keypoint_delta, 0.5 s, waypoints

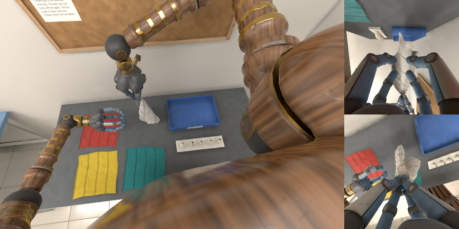R -176 632 409, 0 100 -1, 51 -1 -86, 1, tips 0 -8 182, 10 -1 183, 0 12 184, -10 3 184. L -301 842 371, 93 31 19, -35 68 65, 40, tips 0 30 179, 30 0 179, 0 -30 178, -29 0 178. Base. Head -28 64. Camera 1861, 0 90 43, 100 0 0

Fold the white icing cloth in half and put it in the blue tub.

R500500500502500496498500504t500527483i459501474m499459473r541496474 L554479468488504523500498523t500499500i500500500m500500500r500500500
